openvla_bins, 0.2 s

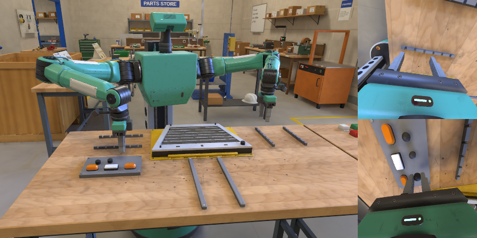R -223 113 973, -1 94 34, -10 -34 94, 19. L 439 -11 1272, -1 94 34, 10 34 -94, 70. Base. Camera 509, 1 -94 -34

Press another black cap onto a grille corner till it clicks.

152 111 143 128 128 128 18 128 128 128 128 128 128 161 128 128 128
